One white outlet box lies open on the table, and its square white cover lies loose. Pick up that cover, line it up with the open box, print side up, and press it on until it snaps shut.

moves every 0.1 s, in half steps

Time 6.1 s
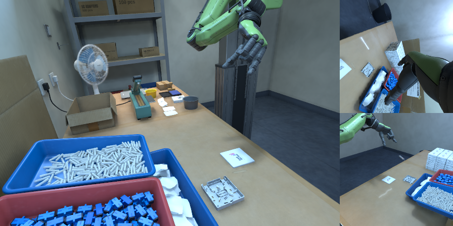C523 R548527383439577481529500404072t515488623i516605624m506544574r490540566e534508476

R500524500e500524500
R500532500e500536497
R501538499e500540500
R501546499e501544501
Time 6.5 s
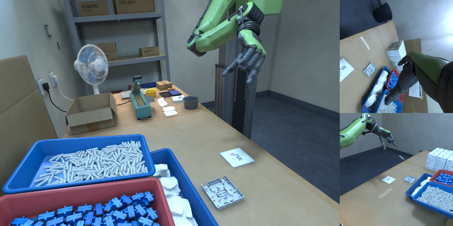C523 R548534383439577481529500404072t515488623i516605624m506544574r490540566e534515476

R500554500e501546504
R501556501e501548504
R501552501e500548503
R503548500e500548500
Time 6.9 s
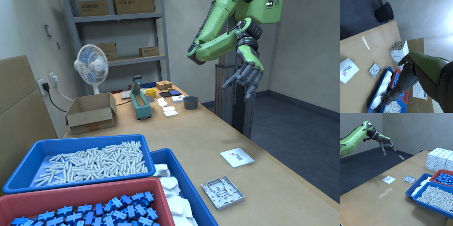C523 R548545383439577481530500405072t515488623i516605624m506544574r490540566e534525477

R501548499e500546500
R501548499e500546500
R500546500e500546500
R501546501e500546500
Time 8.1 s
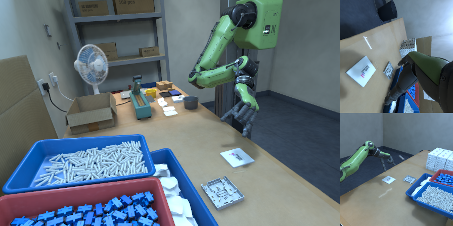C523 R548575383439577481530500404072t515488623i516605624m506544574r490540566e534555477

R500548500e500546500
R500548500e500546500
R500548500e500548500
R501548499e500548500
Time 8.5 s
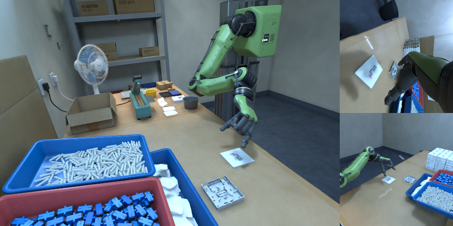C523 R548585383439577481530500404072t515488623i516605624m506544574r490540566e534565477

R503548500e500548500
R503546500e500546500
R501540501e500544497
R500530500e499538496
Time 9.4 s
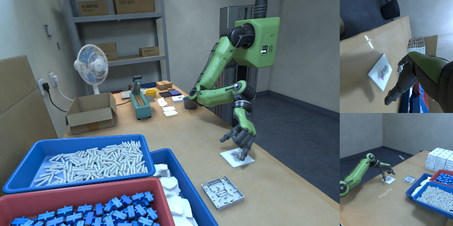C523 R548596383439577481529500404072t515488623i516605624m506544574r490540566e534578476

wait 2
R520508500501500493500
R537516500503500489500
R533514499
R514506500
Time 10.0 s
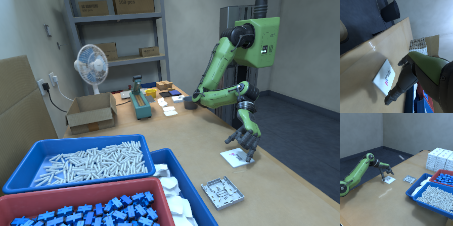C523 R553598383443580482529499404072t515488623i516605624m506544574r490540566e539581475

hold
R499500501500500500500
R500500500
hold
R500504500
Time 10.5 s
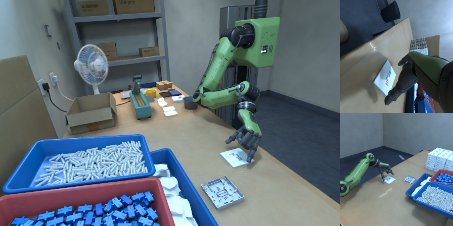C523 R553598383443580482529500404072t515488623i516605624m506544574r490540566e539581475

R500518500e500518500
R500530500e500532500
R501534501e500536500
R501520499e500524500
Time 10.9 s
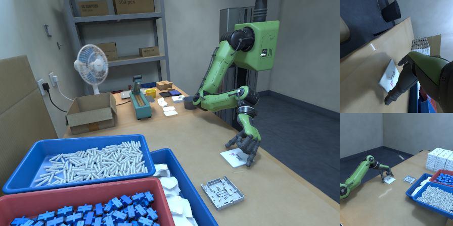C523 R553603383443580482530500404072t515488623i516605624m506544574r490540566e539586475

hold
R500500500
hold
hold
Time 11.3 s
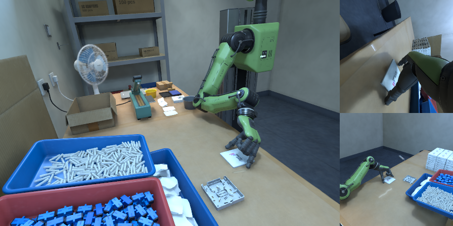C523 R553604383443580482529500404072t515488623i516605624m506544574r490540566e539587475

hold
Rt500505501i499496501
hold
Rt500505501i500496501
Rt500507501i500493501
Rt500507501
Ri500494500
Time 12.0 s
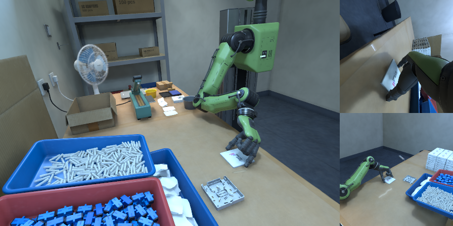C523 R553604383443580482529500404062t514494624i515598625m506544574r490540566e539587475

Rt501505500i500495500
Rt501502500i500498500
Rt501503501i500498501m500500499r500500499
Rm500500498r500500497
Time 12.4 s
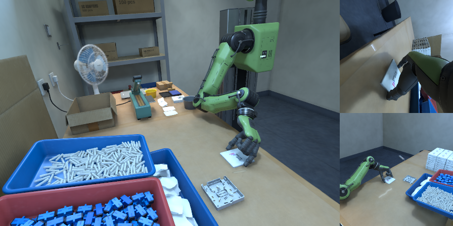C523 R553604383443580482529500404058t514497624i514595625m506544574r490540566e539587475

Rt502505501i501496501m500500497
R500502500
hold
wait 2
R500494500t501504500m500500499r500501499e499492501
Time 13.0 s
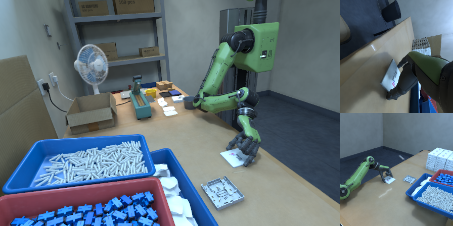C523 R554604383443580482530500404057t514497624i515595626m506544571r490540564e539587475

R500480500e499478501
R500464500e500464500
R500450500e500456497
R500442500e499452496
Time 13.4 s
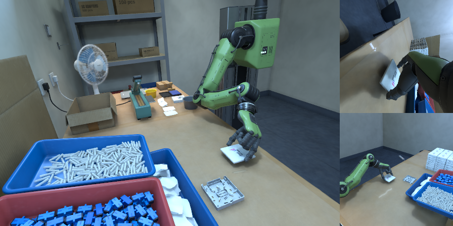C523 R554599383443580482529500404057t515498624i515595626m506544570r490541563e539581475

R500444500e500452497
R500450500e499452499
R500452500e500454500
R500452500e500454500
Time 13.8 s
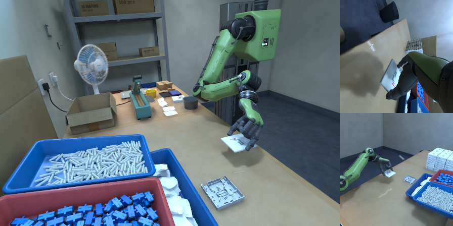C523 R554587383443580482529500404057t515498624i515595626m506544570r490541563e539571475

R500452500e500452500
R500454500e499454501
R499460501e500454503
R499472501e499462504
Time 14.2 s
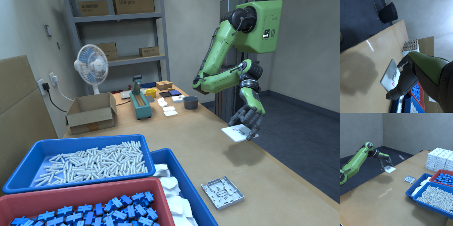C523 R554577383443580482529500404057t515498624i515595626m506544570r490541563e539561475

R500486500e500480503
hold
hold
hold
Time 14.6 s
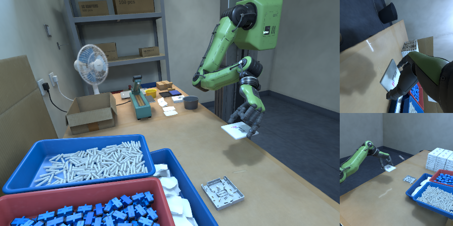C523 R553576383443580482530500404057t515498624i515595626m506544570r490541563e539558475

R500498500
R497498497
R485500481499500504500
R468500464497500506500
R451502444497502508500
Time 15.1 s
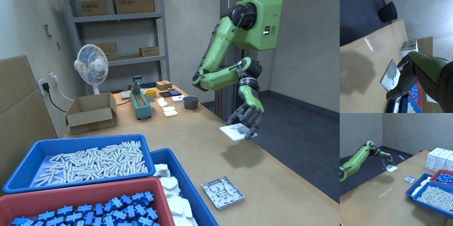C523 R550576380441579481529499404057t515498624i515595626m506544570r490541563e538557474

R438506432496502510500
R433512426496502510500
R430516426494500508500
R431520427496500507500
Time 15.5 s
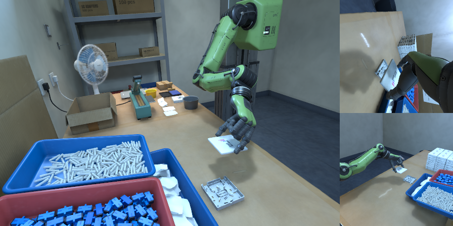C523 R539578367437575481528499404057t515498624i515595626m506544570r490541563e539554466

R434524430497500506500
R447522443499500504500
R464516460497498503500
R482508481
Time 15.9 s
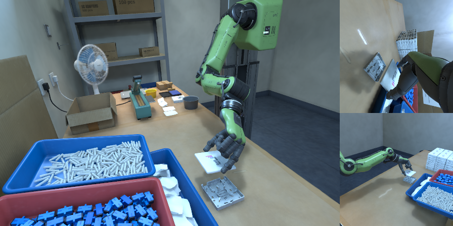C523 R526583353434572479528499404057t515498624i515595626m506544570r490541563e541551458

R494502494
hold
hold
R510510487501498499500
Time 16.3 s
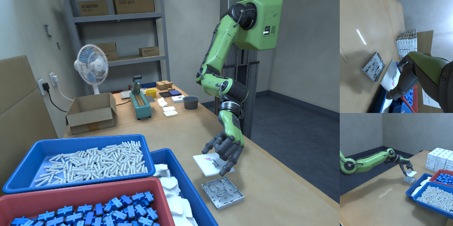C523 R525583352434572479529498404057t515498624i515595626m506544570r490541563e541550458

R519524476501498496500
R521546470503496494500
R520562475503494494500
R514558480503496494500
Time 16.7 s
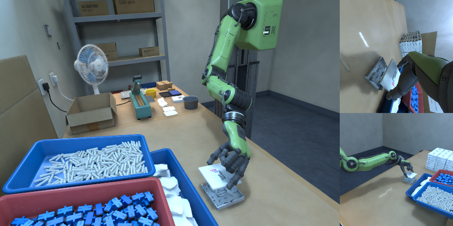C523 R529591347437574478531499405057t515498624i515595626m506544570r490541563e548551453

R510544487501496496500
R506522494
hold
hold
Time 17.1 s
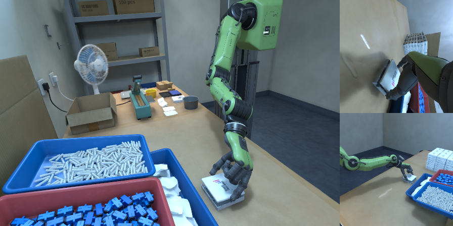C523 R530597345439576478533499406057t515498624i515595626m506544570r490541563e551551451

hold
R500502500
R500508500e500508500
R500518500e500518500
R501520501e500522500
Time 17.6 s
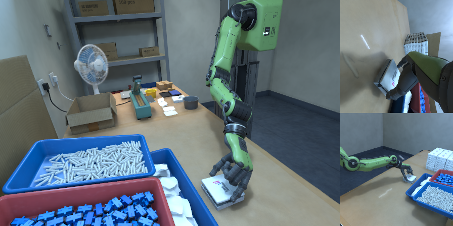C523 R530598345439576478533499406057t515498624i515595626m506544570r490541563e551552451

R500512500e500514500
hold
R500500500
hold
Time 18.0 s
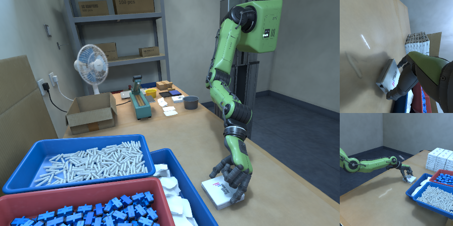C523 R530601346439576478533499406057t514497624i515595626m506544570r490541563e551554451

hold
Rt500502500i500498500
Rt500501500i500499500
Rt500499500i500501500
Rt500497500i500503500
Rt500496500i500504500
Rt500493499i500506499m500500501r500500501
Rt501495500m500500502r500499502
Rm500500503r500499503
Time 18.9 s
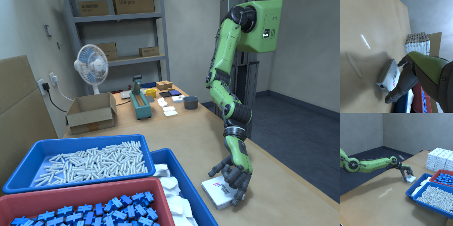C523 R530601346439576478533499406069t515489623i515602625m506544572r490541564e551554451

hold
Rt500501500i500501500m500500502
hold
hold
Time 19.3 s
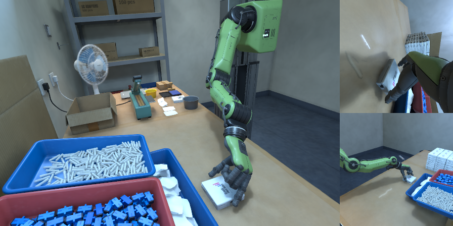C523 R530601345439576478533499406068t515490623i515604624m506544574r490540566e551554451

hold
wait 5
R500494500
R501480501
R501474501499502501500
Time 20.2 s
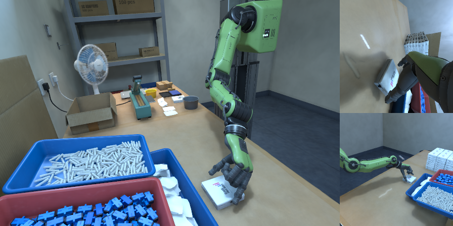C523 R530598346438575478533499405069t515490623i515604624m506544574r490540566e551554451

hold
R500494500
hold
hold
hold
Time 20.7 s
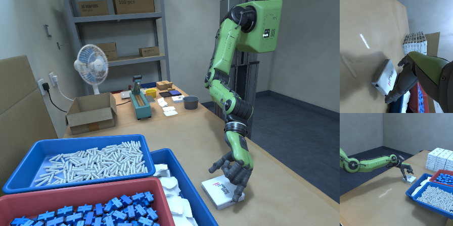C523 R530597346438575478532498405069t515490623i515604624m506544574r490540566e550554451

R501500499501504496500t500506501i500497501
R500500497501508493500t500515501i500488501
R500498497504514490500t500515501
R499498499504516487500t500512500i500489500
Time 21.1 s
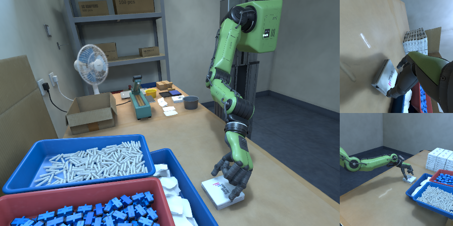C523 R530597345440578482527499404051t515502625i515593626m506544574r490540566e551553450

R500496497504520484500t500511500i500491500
R499500499504522484500t500506500i500489500
R497496497503522483500t500506500i500490500
R497498497503522483500t500504500i500497500
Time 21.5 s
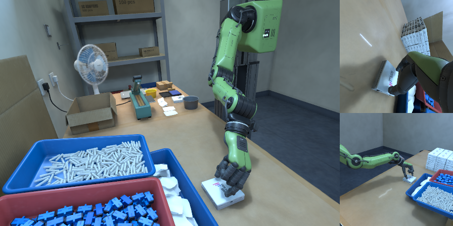C523 R530597345449586494510499401034t515512625i515580626m506544574r490540566e553550445

R497498497502522484500t500503500i500497500
R497498497502522484500t500503500
R496498499500522483500t500503499i500494499
R496496499499524484500t501515498i502482497m500500498r500500498
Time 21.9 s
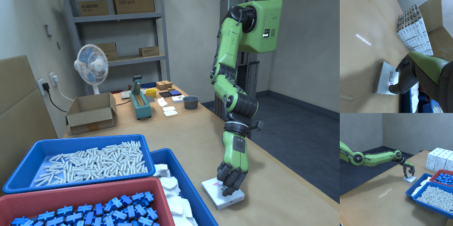C523 R530597345459591502494500400028t515516624i515576625m506544574r490540566e554546442

R497498500499522484500t500501500i500500499m501500500r500500501
R497498500499520487500t500497501i500505501m500500501r500500501
R499500499500516489500i499510501
R499498499500514492500
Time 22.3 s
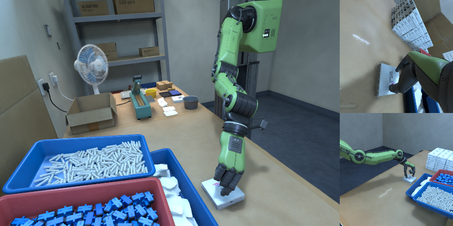C523 R530597345468595506481500402029t515516625i515577625m506544575r490540566e555544439

R500498500499508496500t500499500
R499498501499504499500
R499500501
R500500500
hold
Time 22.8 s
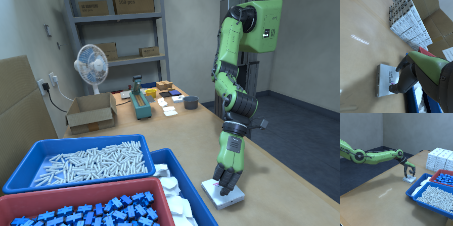C523 R530597345470595507478500402029t515516625i515578625m506544575r490540566e555543439

R501508499e500510500
R500518500e500520500
R500522500e500524500
R499518501
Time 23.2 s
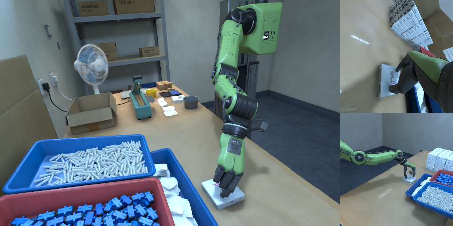C523 R530598345470595506478499402030t514515625i515577625m506544575r490540566e555546438

hold
R499516501
Rt502501500i500501501
hold
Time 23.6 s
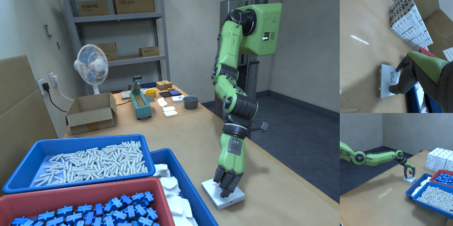C523 R530598345470595506478499402030t513515624i515577625m506544575r490540566e555546438

Rt503502500
R497520503
R497526503t504502500e500514503
R499528504e500516503
Ri501503501
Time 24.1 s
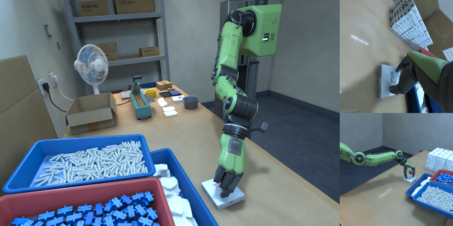C523 R530599345469595506478499402030t513515624i514577625m506543575r490540566e555548438

R497526503t505503500
R497526503i501503500
Rt506503500
Ri501503500
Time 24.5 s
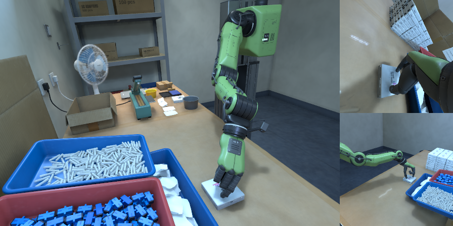C523 R530599345469595506478499402030t513515624i515577625m506544575r490540566e555548438

R499524501
R499512501t507504501e501492504
R499498501e501478504
R499486501e500468503
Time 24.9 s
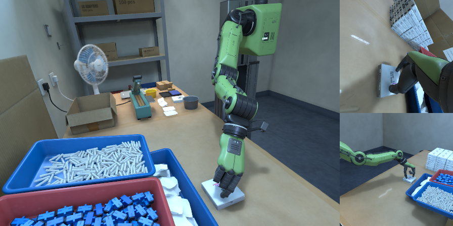C523 R530598345470595507478500402030t516516625i515579626m506544575r490540566e555546438

R499482501e500474503
R500488503t498499500i500499500
Rt496497500
Rt495497500i499498500
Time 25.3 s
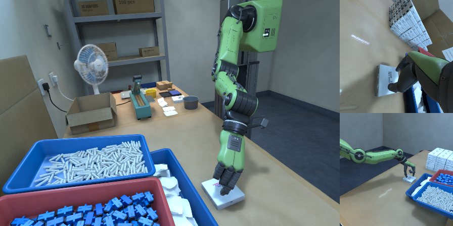C523 R530596345470595507478500402028t518518625i516579626m506544575r490540566e555543439

hold
hold
R503486506494494506500t500494500i500506500
R506474511489490511500t500485500i500514500
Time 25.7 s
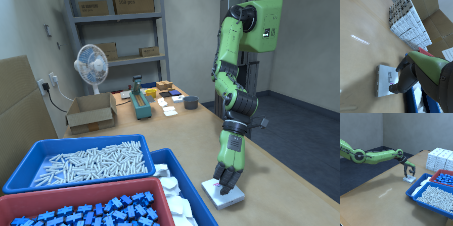C523 R530595345468595505480498402031t515515625i515579626m506544575r490540566e554544440

R508464517484484515500t500478500i500522500
R508458520481480518500t500477498i500520498
R508458520483476520500i501514497
R508462520483474520500
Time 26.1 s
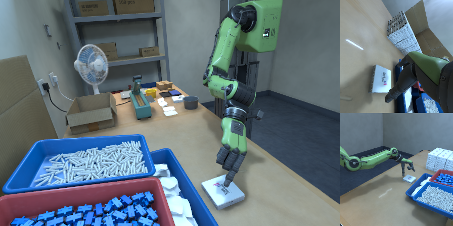C523 R531588348459591491492487401065t515492624i515600625m506544575r490540566e547551451

R510466518483474520500
R507470518486474520500
R507474518486474520500
R507476518486474520500
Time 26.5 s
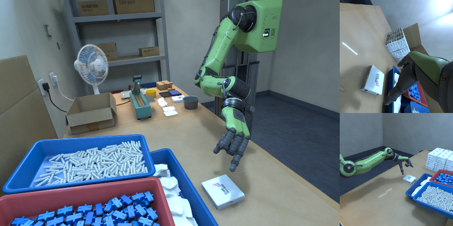C523 R532580352449581470515475404070t515488623i516601625m506544575r490540566e539554461

R505480520486472520500
R506480517487472518500
R506486517487474515500
R504488516489476514500
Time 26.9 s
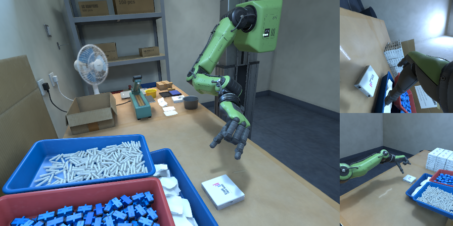C523 R533575354447570453537469412070t515488623i516601625m506544575r490540566e531552469

R504492513491480511500
R503494509494486508500
R501498504496492504500
hold
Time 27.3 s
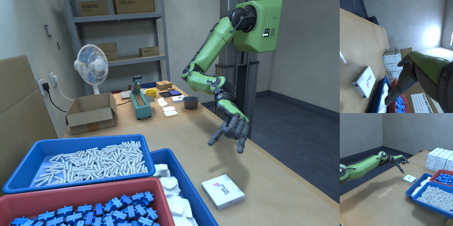C523 R534574356448564444548467419070t515488623i516601625m506544575r490540566e526550473

hold
hold
hold
R501500501500500500500
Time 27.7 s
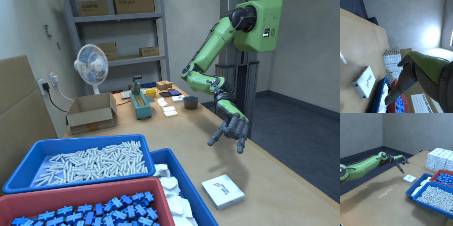C523 R533574356448564443548467419070t515488623i516601625m506544575r490540566e526550473

hold
hold
hold
hold
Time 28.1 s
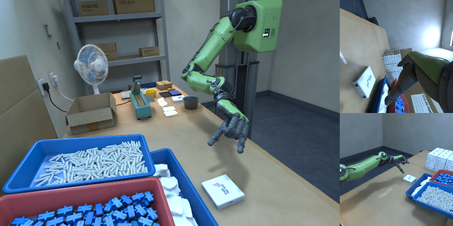C523 R534574356448564443548467419070t515488623i516601625m506544575r490540566e526550473

done
